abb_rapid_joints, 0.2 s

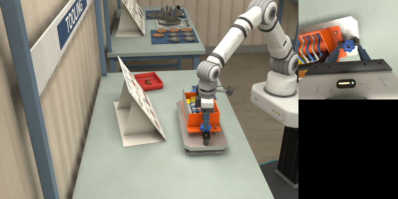R joints -20 36 86 0 58 48, 625 205 139, 0 0 -100, 46 89 0, 60. Torso joints 506. Camera 1286 1265 905, -32 -82 -47, -92 38 -3
MoveAbsJ [-19.9,36.2,85.8,-0.1,58.1,47.7], vmax, fine, tool0;
g_MoveTo 59.6;
Set_torso [505.9];

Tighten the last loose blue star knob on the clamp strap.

MoveAbsJ [-20.3,31.9,84.5,-0.1,63.7,48.0], vmax, fine, tool0;
